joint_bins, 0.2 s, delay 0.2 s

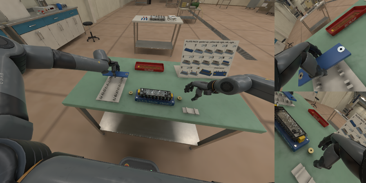R joints 45 95 -57 108 -87 35 -173, 538 -266 92, 0 8 -100, 94 33 3, 50, tips 17 14 124, 27 80 125, 6 80 125, -16 81 121. L joints 96 66 -119 92 69 -26 66, 706 269 74, 0 -7 -100, -100 1 -1, 51, tips 16 -11 124, 26 -79 125, 6 -79 125, -15 -79 121. Torso joints 640. Base. Camera 131 13 542, 65 9 -76, 14 -99 0

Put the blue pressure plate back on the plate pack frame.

128 128 128 129 127 127 129 133 128 128 128 128 128 128 128 128 128 128 128 128 133 130 135 150 114 111 151 97 128 128 128 128 128 128 128 128 128 128 128 128 129 128 128 128
